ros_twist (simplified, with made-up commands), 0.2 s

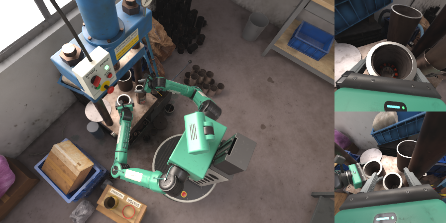R 613 -249 699, 77 21 -61, 28 -96 2, 78. L 680 -136 562, 59 -61 -53, -72 -70 0, 110. Base. Camera 134 360 2068, 13 -37 -92, -87 -49 7

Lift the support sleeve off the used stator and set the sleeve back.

right_twist: {linear: {x: 0.065, y: 0.073, z: -0.007}, angular: {x: -0.29, y: 0.36, z: 0.44}}
right_gripper: {position: 0.078}
left_twist: {linear: {x: 0.000, y: 0.000, z: 0.000}, angular: {x: 0.00, y: 0.00, z: 0.00}}
left_gripper: {position: 0.110}
cmd_vel: {linear: {x: 0.000, y: 0.000}, angular: {z: 0.00}}
